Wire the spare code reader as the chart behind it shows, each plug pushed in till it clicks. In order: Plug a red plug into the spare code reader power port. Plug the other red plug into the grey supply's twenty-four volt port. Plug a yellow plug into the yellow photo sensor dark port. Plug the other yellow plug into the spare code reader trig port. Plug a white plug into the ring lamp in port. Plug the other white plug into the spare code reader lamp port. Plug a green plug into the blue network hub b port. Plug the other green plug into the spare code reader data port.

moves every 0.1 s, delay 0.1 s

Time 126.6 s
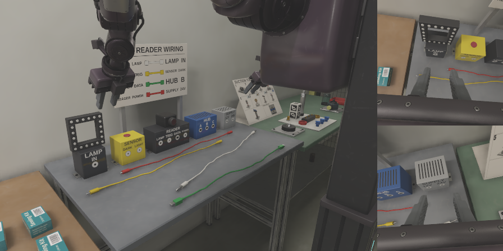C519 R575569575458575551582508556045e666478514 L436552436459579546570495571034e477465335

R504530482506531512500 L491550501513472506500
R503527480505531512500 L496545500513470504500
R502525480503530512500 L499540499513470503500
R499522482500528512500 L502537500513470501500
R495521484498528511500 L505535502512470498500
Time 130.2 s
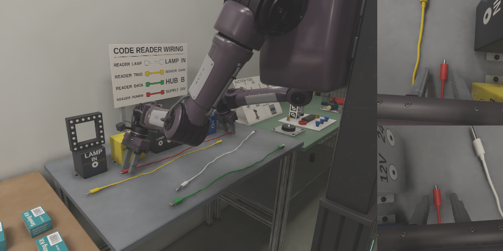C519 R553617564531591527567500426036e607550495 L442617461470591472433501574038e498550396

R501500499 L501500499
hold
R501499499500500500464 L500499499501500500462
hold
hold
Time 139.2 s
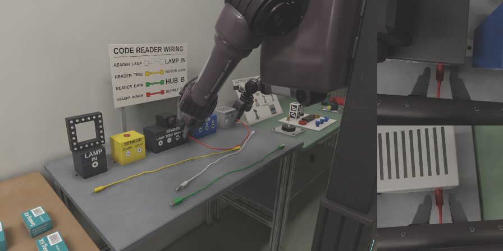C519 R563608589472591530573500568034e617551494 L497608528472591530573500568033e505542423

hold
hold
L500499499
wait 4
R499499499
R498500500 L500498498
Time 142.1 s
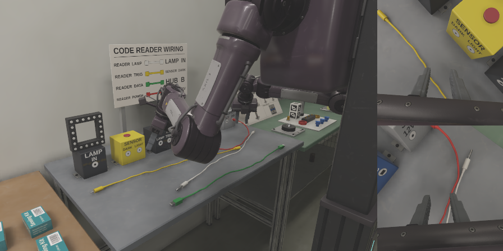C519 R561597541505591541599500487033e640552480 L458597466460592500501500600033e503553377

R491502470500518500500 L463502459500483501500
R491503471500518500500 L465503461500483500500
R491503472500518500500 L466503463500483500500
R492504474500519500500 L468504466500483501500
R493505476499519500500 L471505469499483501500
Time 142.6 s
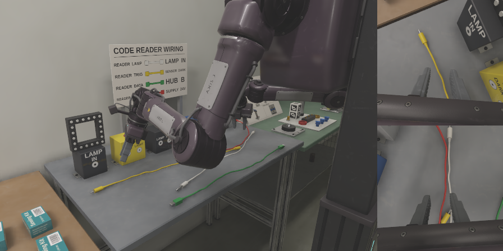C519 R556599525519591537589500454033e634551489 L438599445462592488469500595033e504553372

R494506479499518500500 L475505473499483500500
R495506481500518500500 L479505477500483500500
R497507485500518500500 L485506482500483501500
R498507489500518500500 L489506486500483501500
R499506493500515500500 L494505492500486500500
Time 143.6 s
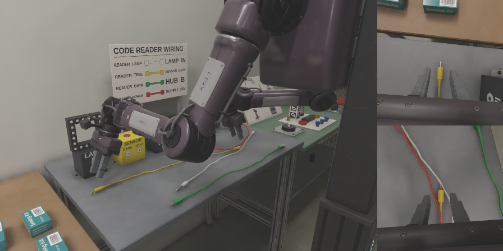C519 R552604514533591524557500418033e623553488 L425604431470591472431500572033e499551376

L501499500
hold
R502500501 L501499500
L502499501
R502500501
hold
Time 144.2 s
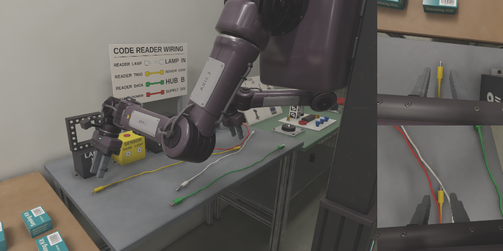C519 R553604514533591524557500418033e624553488 L425604431471591472431500572033e499551376

hold
hold
L502508501500499500500
L502518502500498500500
L502525502500497500500
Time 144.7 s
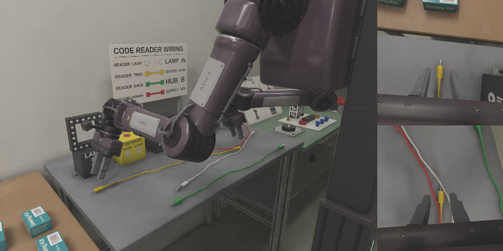C519 R553604514533591524557500418033e624553488 L426608432471591471430500571033e499551377

L501527501
L501521499
L501513499500499500500
hold
L501500500
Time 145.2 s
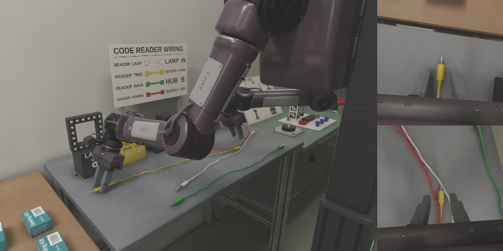C519 R553604514533591524557500418033e624553488 L425618432472591470428501569033e499552380

hold
L501499500500501500466
hold
hold
L501499499
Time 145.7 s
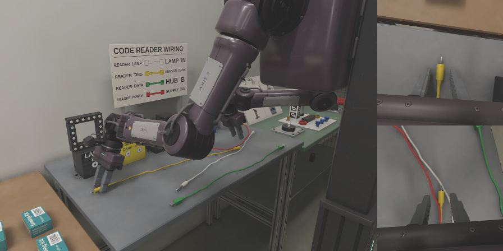C519 R553604514533591524557500418033e624553488 L425618432472591470428501570033e499552380

hold
hold
hold
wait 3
R496499496500501500500 L500495499
R490499492 L499491497
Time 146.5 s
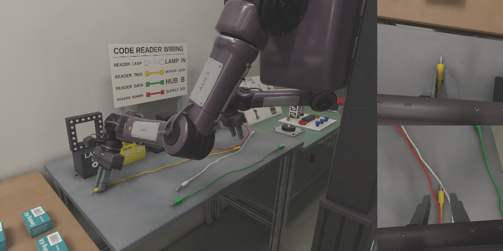C519 R553604514534591524557500418033e623553488 L425618432472591470428501570012e499552379

R483498488500502500500 L496486494
R478498486500502500500 L493483490
R476499484500502500500 L490482486
R477499484500502500500 L487482483
R479499485500502500500 L486483482500499501500
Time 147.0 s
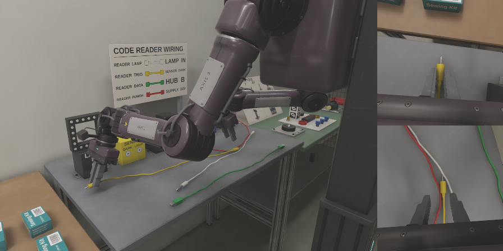C519 R543604508535591523555500416033e614554488 L422611428472591471429501570012e499551377

R480500486500502501500 L485484481
R481500488500502501500 L485486480
R483500489500502500500 L485487480
R485500490 L485487479
R486500490500501501500 L485488480
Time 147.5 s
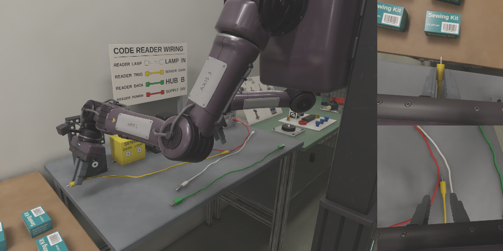C519 R531604501536591521551500414033e602553485 L413603417472591471428500569012e498550374

R489500492500501501500 L488491483
R494500495499501500500 L491493488
R498500498 L496496494
hold
hold
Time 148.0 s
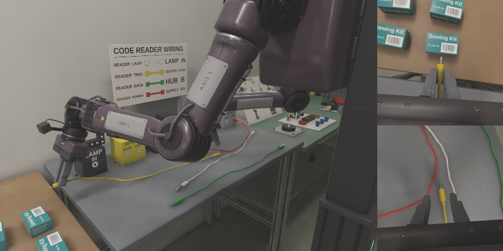C519 R526604497536591520550499413033e596553484 L407600409472591471428500569012e497550372

L502498500
hold
hold
R502499499
hold
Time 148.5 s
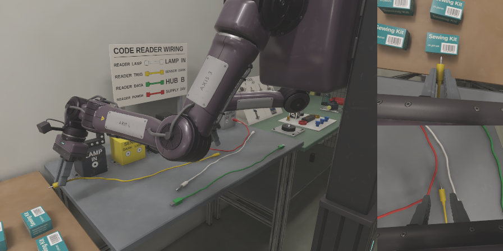C519 R526604497536591520550499413033e596553483 L407599409472591470428500569012e497550372

hold
hold
R503504499500499501489
R504508498500498501500
R504512498501498500500
R503514499
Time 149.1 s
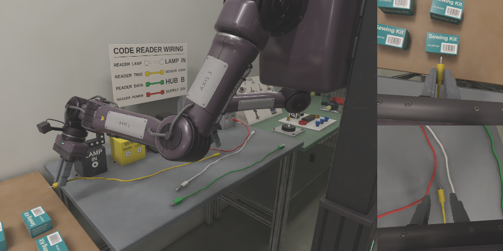C519 R527607496535591521552500414024e598554483 L407599410472591470428500569012e497550372

R502515499500498500500
R501515499
R501516500500499501500
R502515500500499501500
R502511500
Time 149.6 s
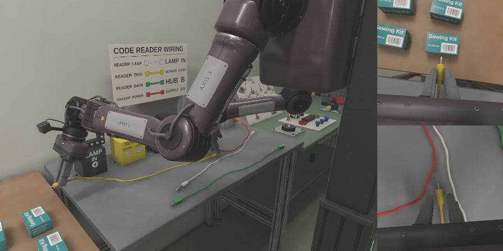C519 R527615496535591522553500415022e597554481 L407599410472591470428500569012e497550372

R501506500
R501502500
hold
R502500500500500500477
hold
R501499500
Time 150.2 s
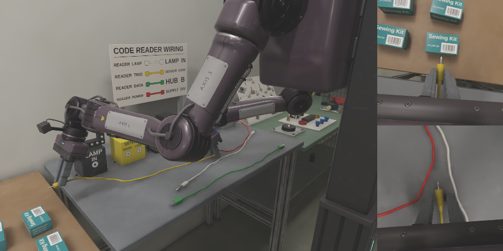C519 R527618496534591522554500416022e597554480 L407599410472591470428500569012e497550372

hold
hold
hold
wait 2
R501490500500497500500 L502496501500503500500
R499480500500493500500 L504492503500507500500
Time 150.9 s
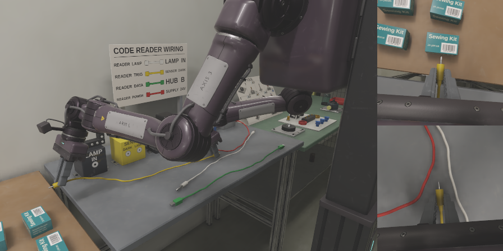C519 R527618496535591522554500416012e597554480 L407599410472591470428500569012e497550372

R497474501500487500500 L509490508500512500500
R494474501500483500500 L513491512500516500500
R492476501500482500500 L517492516500517500500
R489479501500482500500 L520494519500517500500
R487482501500481500500 L522495522500518500500
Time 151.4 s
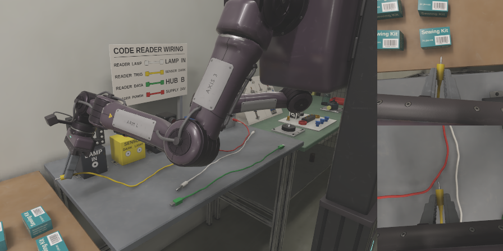C519 R524606497528591530573500432012e599553485 L412595415466591478446500584012e502552370

R486485501500481500500 L524497524500518500500
R485488501500482500500 L526498526500517500500
R484491501500482500500 L528499528500517500500
R483493501500481501500 L528500528500517500500
R484495501500481501500 L527501528500517499500
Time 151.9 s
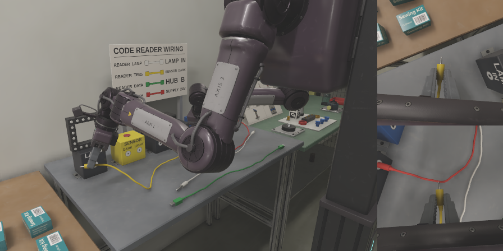C519 R514598497515591539594500465012e596552487 L426594430460591492480500598012e509554367

R484498501500481500500 L527503528501517499500
R483500501500481500500 L526504528501518500500
R483501502499482501500 L525505527500518500500
R484502502499482501500 L523506526500517500500
R485504502500481500500 L521507525500517500500e498500504
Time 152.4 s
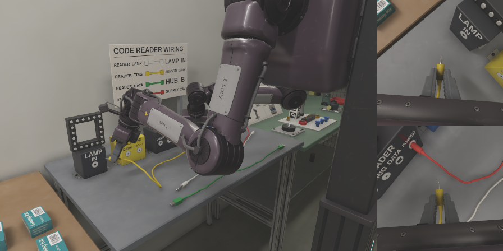C519 R505598498501591541600500497012e595551487 L438596444459591504510500599012e512555368

R485505503500481500500 L519507524500517500500e497500504
R485506504500482501500 L516507523501517500500e499501506
R486507504500482501500 L514508522501517500500e500502507
R488508504500481500500 L512508520500518500500e498501508
R488508504500481500500 L509508518500518500500
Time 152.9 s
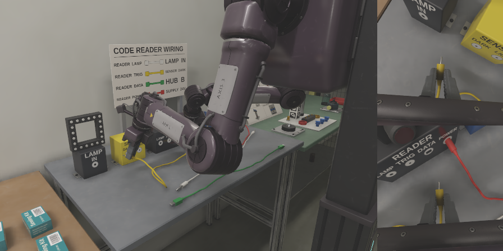C519 R496601500487591539595500532012e594551488 L447601457463591517542500591012e512555369

R489508505500482501500 L506508516500517500500
R489508506500482501500 L504508515500517500500
R487509509500483500500e493495507 L500508517501516500500
R486509511500486500500e488493507 L496509518501513499500
R487507513499491500500e487493505 L492507517500507500500
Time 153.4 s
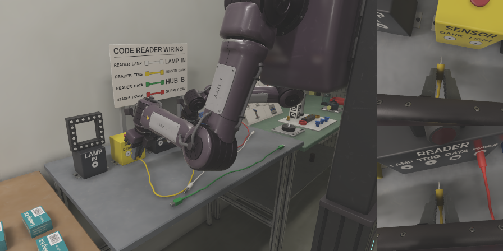C519 R489606503474591533578500562012e593549490 L450606467470591528569500573012e510555374

R489504512 L491504514500502500500
R494501507 L495501507
hold
hold
hold
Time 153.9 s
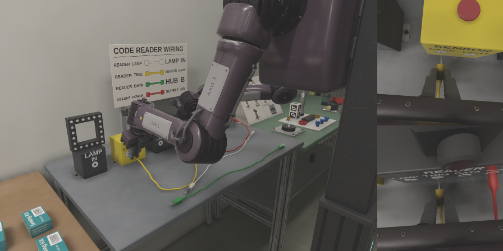C519 R484609508472591530573500568012e588547492 L446609473473591530574499568012e506555379

hold
hold
L500500501
R501499500
R501499500
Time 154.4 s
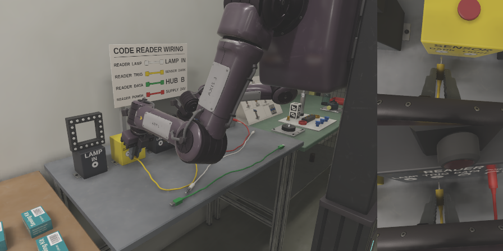C519 R484609508472591530573500568012e588547492 L446609473473591530573499568012e506555379

hold
hold
R499499502 L500499501
R497499503 L498499503
R496499504 L497499505
R496499505 L497499505
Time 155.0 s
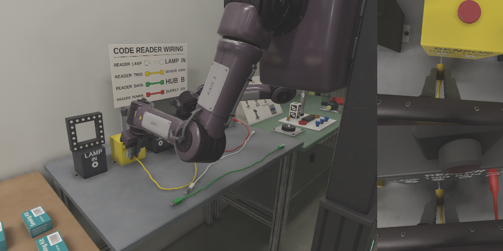C519 R482609508472591530573500568012e587546492 L445609474473591530573499568012e505554380

R496499506 L496498505
R495499507 L495498507500500501500
R494499509 L493499509
R493499510 L492499510
R492499510 L492499510
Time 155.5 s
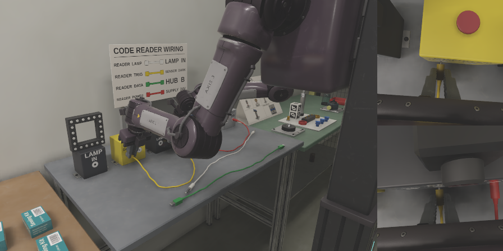C519 R480609511473592529573500568012e584545492 L443609476473592529574500568012e503554384

R491499511 L491499511
R493500509
hold
L492499510
hold
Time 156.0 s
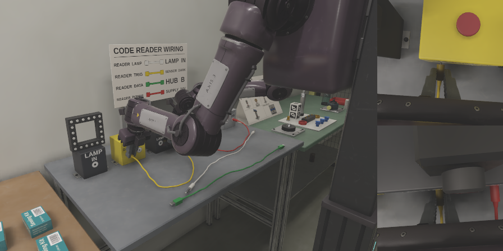C519 R480609512473592529573500568012e581544491 L443609476473592528573501568012e502553386

hold
L494499509
L493499510
hold
hold
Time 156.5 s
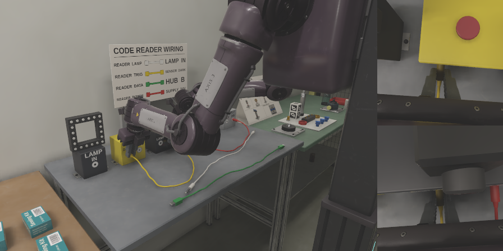C519 R479609512473592529573500568012e581544491 L442609477473592528573501568012e501553387

R498500503 L498499504
R502500499 L502499499
R503499498 L503499498
hold
R503499499 L503499499
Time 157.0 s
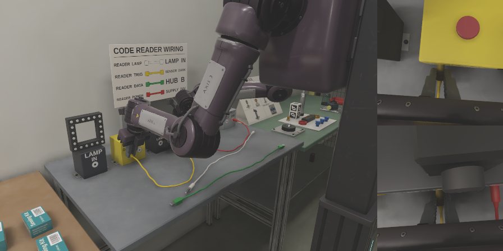C519 R479609512472591530573500568012e584545492 L442609477472591530573500568012e503554384

hold
hold
hold
R501499501500500500522 L501499501500500500522
R500499502 L500499502
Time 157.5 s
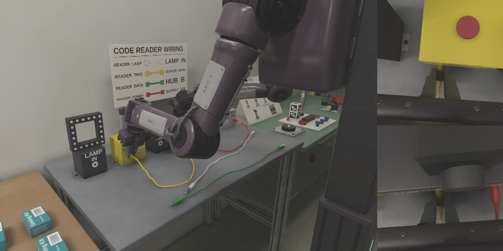C519 R479609512472591530573500568012e584545492 L442609477472591530573500568012e503554383

R499499503
L500499502
hold
hold
R502499499
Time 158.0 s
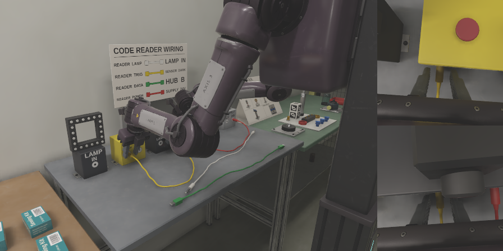C519 R479609513472591530573500568034e583544492 L442609478472591530573500568034e502553384

hold
hold
hold
hold
R509493496 L508492493
R519486492500501500500 L515486486500499500500
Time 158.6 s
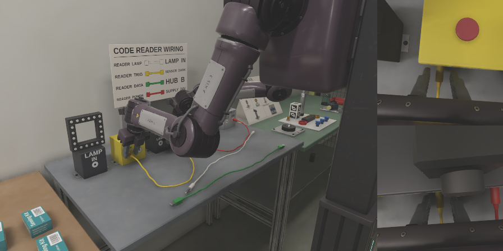C519 R479609512472591530573500568034e583544492 L442609477472591530573500568034e502553384

R528484495500505500500 L521484482500494500500
R532485500500509500500 L523485481500487500500
R534489506500512500500 L522488482500483500500
R534491510500513500500 L520491484500482500500
R536493513500513500500 L521492485499481500500
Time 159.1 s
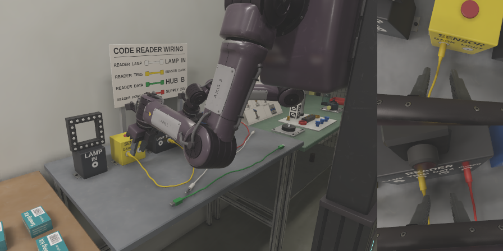C519 R493602511475591533581500559034e596550491 L452601468468591525561499579034e511556375

R538493515501513500500 L522493484499481500500
R541494518501513499500 L524494483500481500500
R543494520500513500500 L525494483500481500500
R543496521500513500500 L525495483500481500500
R544497523500513500500 L524496484500481501500
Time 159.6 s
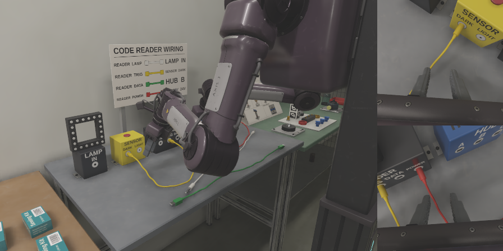C519 R514598520484591538593501537034e612553489 L464598460461591512529500596034e509554366

R544498525500513500500 L524498484499482500500
R545498526500513499500 L524498484500482500500
R544499526500513499500 L525499485500481500500
R544500526500513500500 L524500485500481500500
R543500526501513500500 L524501486500481500500
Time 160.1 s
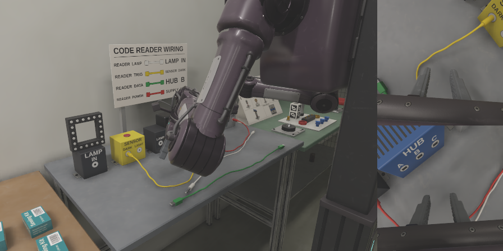C519 R540597536495591540599500511034e629554483 L478597450459591496489500599034e501549362

R542501526501514500500 L523501486499481500500e501502504
R541502525500514500500 L522502487499481500500e504503505
R539502524500513500500 L522503488500481500500e503503505
R536503523500513499500 L520503488500481500500e502503505
R534504522500513499500 L519503489500481499500
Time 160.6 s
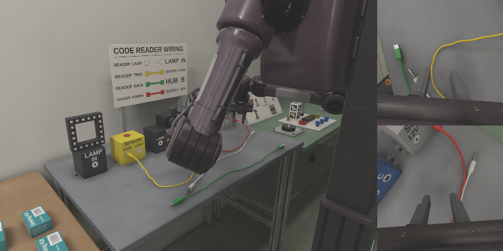C519 R560598549504591541599501488034e635553479 L489598444462591483458500591034e501550363

R531504520501513500500 L517504490500481499500
R528504517501513500500 L516505491500482500500
R525505515500513499500 L514506491500482500500
R520505512500513500500 L512506493500481500500
R516505510500513500500 L510507494500481500500
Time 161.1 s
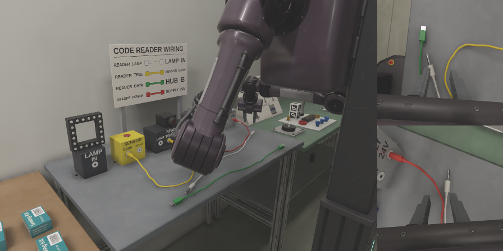C519 R577601560515591538593500464034e637553479 L498601439471591471429500570034e504551365

R512506507500513500500 L507506496500482500500e519507504
R507505503501510500500 L505505496500485500500e530510501
R504503500501507500500 L503504497500489500500e531509501
L501503497e519505502
R501499499500501499500 Le507502501
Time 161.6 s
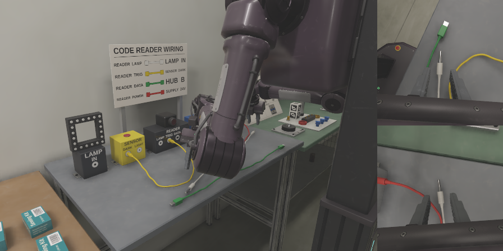C519 R582604564522591535583501445034e636553482 L502604437482591463410500545034e516556367

hold
R499499499500500500500
hold
hold
R500498498
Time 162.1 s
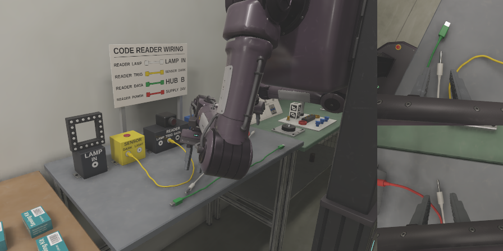C519 R582604564523591534583500445034e635553482 L502604437482591463411500545034e517556367

R499498497 L500499498
hold
hold
hold
R503501504500499500489 L500501498500499500489
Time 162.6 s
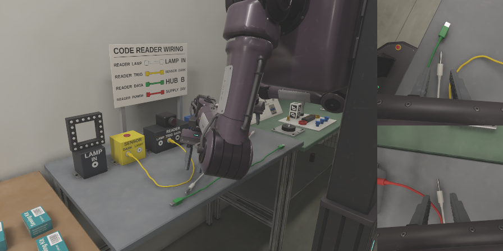C519 R582604563523591534583500445034e635553482 L502604437482591463411500545034e517556366

R505504508 L499504498
R505509508500499500500 L499509498
R504513506500498500500 L500514498
R503516503500498500500e502497505 L500517498
R502517501500498500500 L500517499501499500500
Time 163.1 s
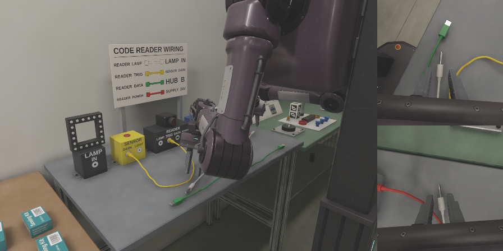C519 R584609567522591534585500447023e635552483 L501609436482591463410500544023e517556366

R501517500 L500517499
R499516497500499501500 L500517498
R496511492 L500512499
R493506487 L500507499
R494502488 L500503499
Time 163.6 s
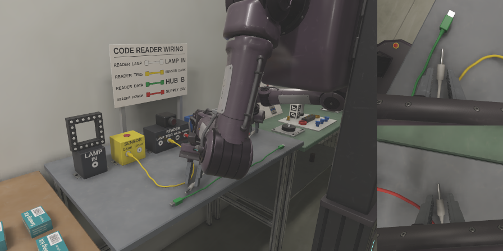C519 R583618566521591535586500448023e636552484 L501617437483591463410500543023e517556367

R496500492
hold
hold
R500499499501500500477 L500499499500500500477
hold
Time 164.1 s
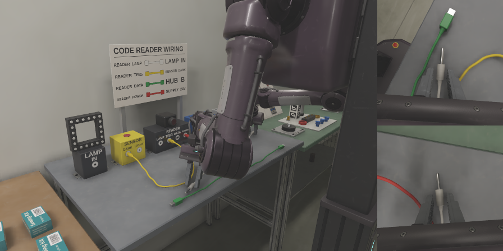C519 R582618563521591535586500449023e636552483 L501618436483591463410500543023e517556367

hold
hold
hold
L500500499
hold
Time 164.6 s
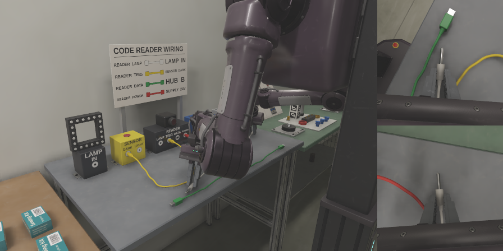C519 R582618563521591536586501449012e636552484 L501618436483591463410500543012e517556367

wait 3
L500501499
hold
hold
R504491492500498500500 L499492499500503500500
R506482484500496500500 L496484499500506500500
R502476476500492500500 L492478498500511500500
R495475471500489499500 L487476498500516500500
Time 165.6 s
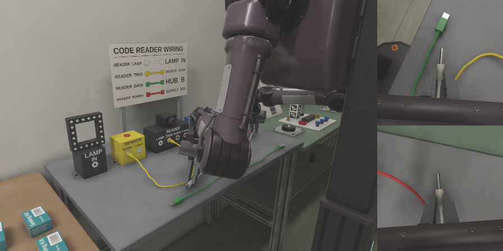C519 R583612557518591537589501455012e642551478 L499612437479591465414500552012e515555365

R486476468500488499500 L481477498500518500500
R478478467500488500500 L477480499500519500500
R470481466500488500500 L474483500500519500500
R466484466500488500500 L471485499500518500500
R462486466499488500500 L470488499500517500500
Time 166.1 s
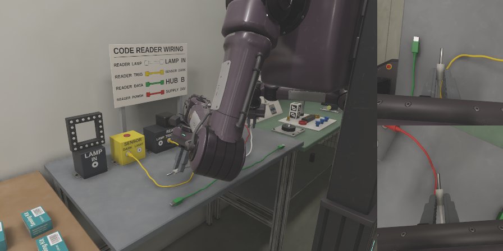C519 R572601541510591540597500474012e646550475 L488602436469591473435500576012e512553361

R459487466499489500500 L470490499500517501500
R457489467500489500500 L470492499500517501500
R457492469500489500500 L470493499501517500500
R456494470500489501500e470507510 L470495499501517500500
R455495470500489501500e467507508 L470496500500517500500
